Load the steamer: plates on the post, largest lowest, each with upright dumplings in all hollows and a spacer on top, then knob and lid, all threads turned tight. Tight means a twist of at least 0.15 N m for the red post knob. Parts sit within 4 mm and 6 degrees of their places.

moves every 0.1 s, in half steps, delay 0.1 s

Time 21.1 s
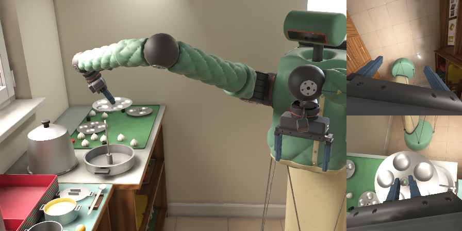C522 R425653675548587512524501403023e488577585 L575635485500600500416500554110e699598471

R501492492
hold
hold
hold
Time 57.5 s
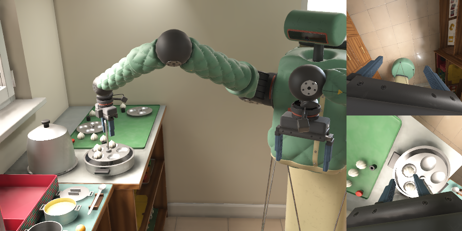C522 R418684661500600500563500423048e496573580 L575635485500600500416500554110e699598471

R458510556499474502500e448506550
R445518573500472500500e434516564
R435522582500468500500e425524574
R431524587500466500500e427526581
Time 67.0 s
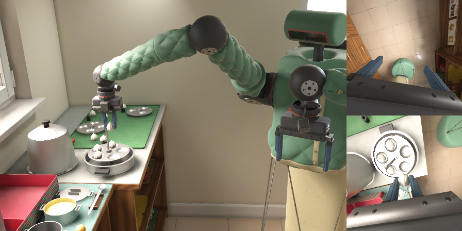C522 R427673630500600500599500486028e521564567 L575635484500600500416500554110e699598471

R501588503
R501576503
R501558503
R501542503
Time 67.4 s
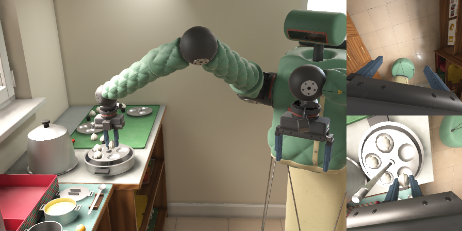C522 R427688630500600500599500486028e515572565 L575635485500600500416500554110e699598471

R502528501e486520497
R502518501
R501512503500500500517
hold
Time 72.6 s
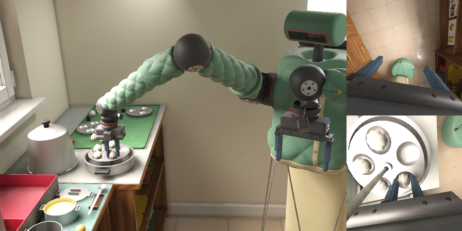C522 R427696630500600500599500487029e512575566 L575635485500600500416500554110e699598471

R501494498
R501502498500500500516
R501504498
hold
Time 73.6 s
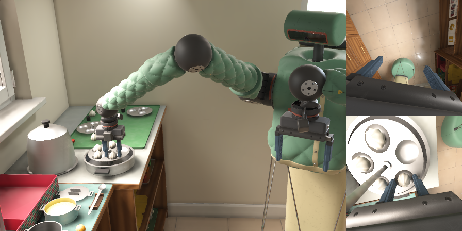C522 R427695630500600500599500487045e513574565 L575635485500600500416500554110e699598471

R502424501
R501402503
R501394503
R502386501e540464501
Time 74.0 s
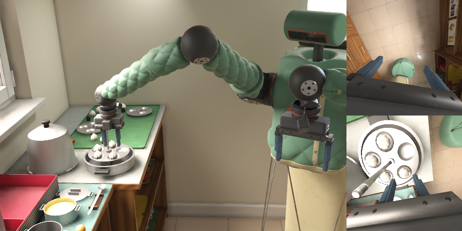C522 R427676630500600500599500487045e521566566 L575635485500600500416500554110e699598471

R501392503e537466504
R499404508e526474506
R498426516500502500503e512484507
R493452534500504500500
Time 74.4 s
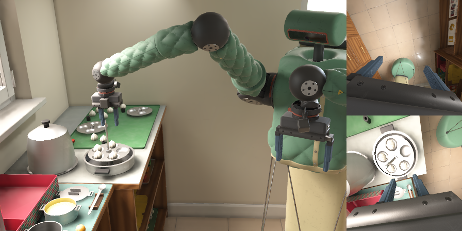C522 R427658631500600500599500487045e527558569 L575635485500600500416500554110e699598471

R487478553500506500500
R482506577500508500500
R477524594500510500500
R475532604500510500500
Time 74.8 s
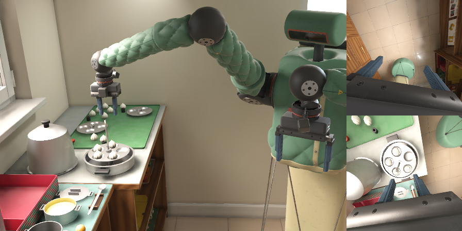C522 R424655643500600500598500482048e518557575 L575635484500600500416500554110e699598471

R477534607500510500500e420512550
R478532608499510502500
R480530608499510502500
R480530604500510500500
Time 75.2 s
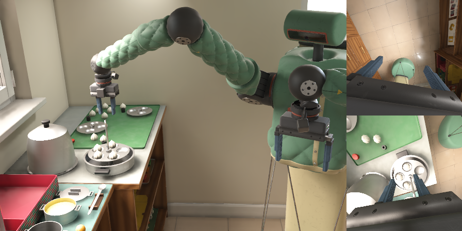C522 R419662665500600500597500475048e501558588 L575635485500600500416500554110e700598471

R477532607500512500500
R477530605502512501500e430526562
R479530606502510501500
R480528604499510502500
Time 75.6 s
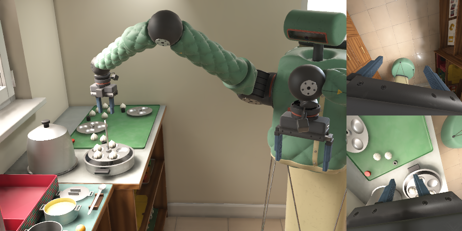C522 R413670690501600500594499466048e486562604 L575635485500600500416500554110e699599471

R480528604499510502500
R479530606502512501500
R479530606502512501500
R479530606502510501500e444536577
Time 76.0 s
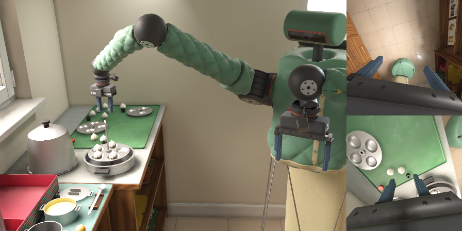C522 R409677709500600500591500459048e472568620 L575635485500600500416500554110e700599471

R480528604499510502500
R479528606499510502500
R479530606501510503500
R478530603502512501500
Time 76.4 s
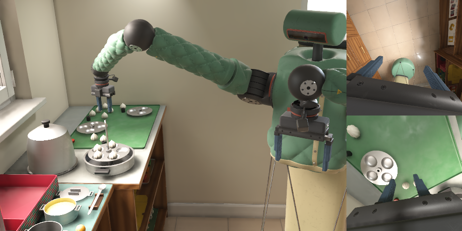C522 R404684732500600499588500453048e462575638 L575635485500600500416500554110e700599471

R480530604500512500500e460550583
R479530606500510500500e466550585
R480530604501510503500e470550587
R481528602501510503500
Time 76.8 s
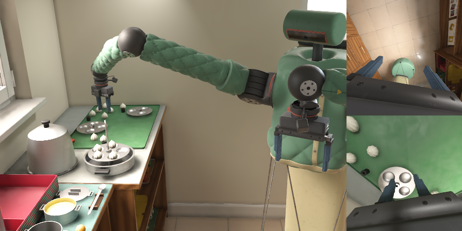C522 R399691754501600500584499446048e455585657 L575635485500600500416500554110e700599471

R482526598501510503500
R484522584500508500500
R486518568500508500500
R491512548
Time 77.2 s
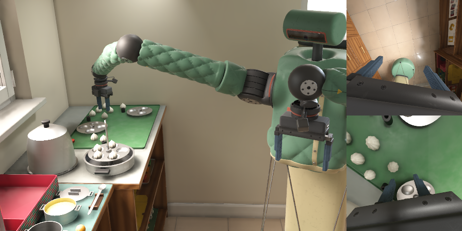C522 R394697773501600500580499441048e451595674 L575635485500600500416500554110e700599471

R496504531501502503500
R498500516501502503500
R501498507
hold
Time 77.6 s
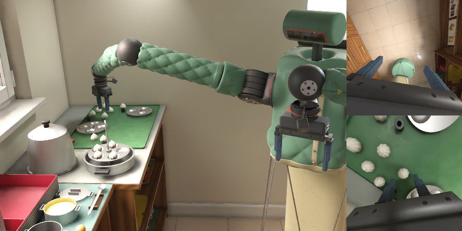C522 R393699779500600500579500439048e451597677 L575635485500600500416500554110e700599471

R502496501
hold
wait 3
R503496499
R503494497
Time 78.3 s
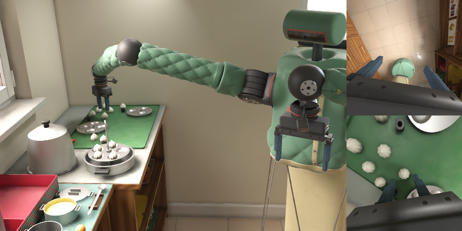C522 R393699779500600500579500439048e451597677 L575635485500600500416500554110e700599471

hold
hold
hold
R502504501
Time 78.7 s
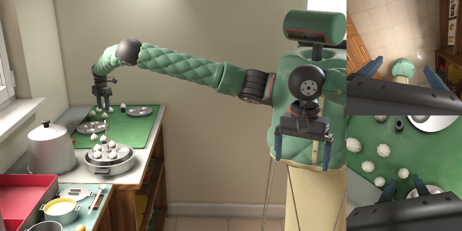C522 R393698778500600500579500439048e451597677 L575635485500600500416500554110e700599471

R502514501e498510506
R502526501e496514509
R502534501e494520509
R502536501501500498500e493524508
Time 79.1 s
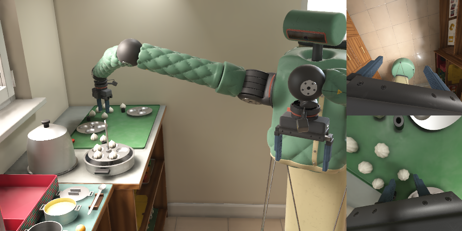C522 R393704778500600500579500439048e450599679 L575635485500600500416500554110e700599471

R502532501501500498497e494524504
R502520501
R502510501499500502496
R502502501
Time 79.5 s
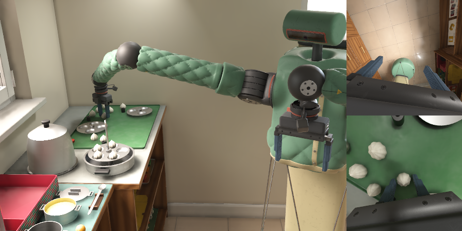C522 R393710778500600500579500439044e450601680 L575635485500600500416500554110e700599471

R504498501500500500497
hold
R503496499500500500497
hold
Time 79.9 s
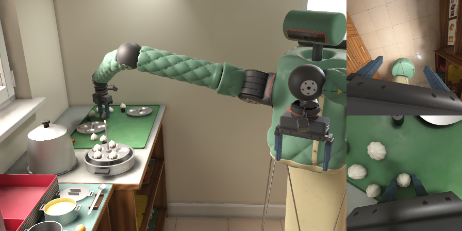C522 R393710778500600500579500439038e450602680 L575635485500600500416500554110e700599471

R502496501500500500497
hold
R504496501500500500497
hold
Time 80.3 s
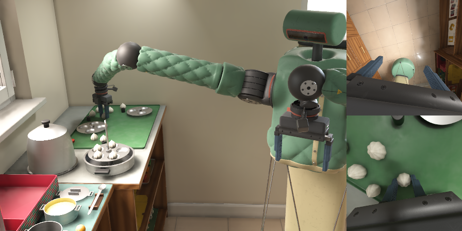C522 R393710779501600500579500438034e450602680 L575635485500600500416500554110e700599471

hold
hold
R502486501499500502497
R502470501499500502496
R503446499
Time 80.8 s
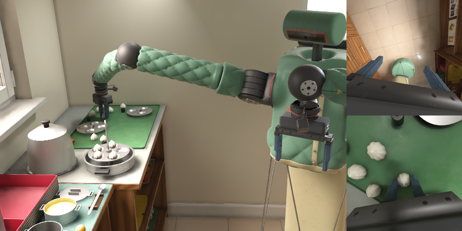C522 R393709779500600500579500438031e450600680 L575635485500600500416500554110e700599471

R503426493
R509416478e509464462
R516418459e511456446
R524434434e513456425
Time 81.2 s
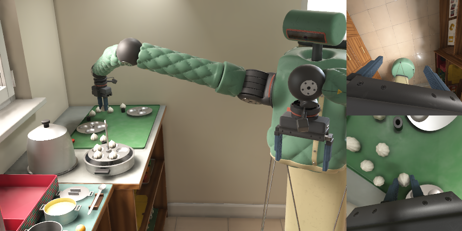C522 R394692774500600500579500438030e452592672 L575635485500600500416500554110e700599471

R528452414e514458411
R531462400e519460400
R533462397e524460397
R536466400e527466399
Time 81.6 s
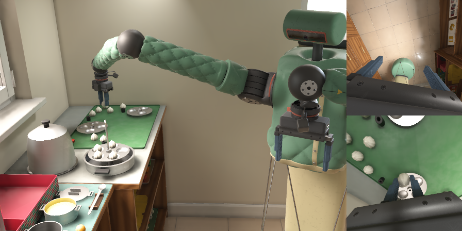C522 R399685757499600500579501438030e457582653 L575635485500600500416500554110e700599471

R535464397e532468399
R535464397e535472397
R533464395e539474397
R535466397e542476400
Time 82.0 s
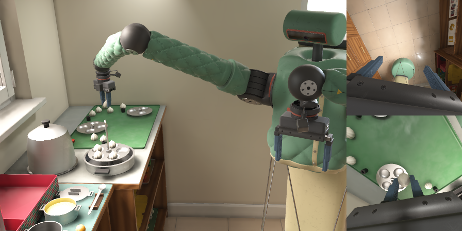C522 R406678736499600500579501438030e465574632 L575635485500600500416500554110e700599471

R535466397e546478400
R535466397e550482402
R535464397e555484401
R535464396e558488403
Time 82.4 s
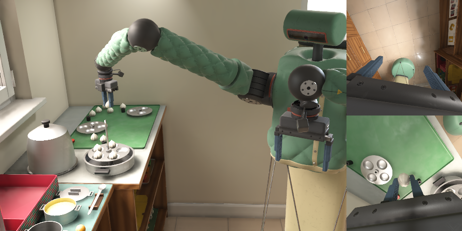C522 R413671714499600500579500439030e476568613 L575635485500600500416500554110e700599471

R534464399e561490408
R532466399e564492409
R533466397e569494409
R535468397e572498412
